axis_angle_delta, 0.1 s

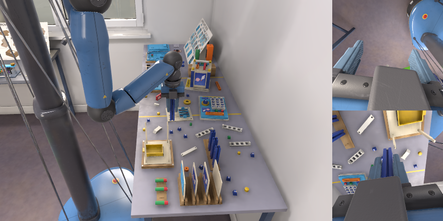R 351 -163 225, 1 -1 -100, -93 37 -1, 23. L 80 510 219, 0 0 -100, 0 -100 0, 94. Base. Camera -22 -918 846, 33 73 -60, 91 -41 0

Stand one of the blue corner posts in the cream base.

right position: -1.7 0.7 -0.5; rotation: 0.54 0.84 -0.05 0.4; gripper: 1.0
left position: 0.0 0.0 0.0
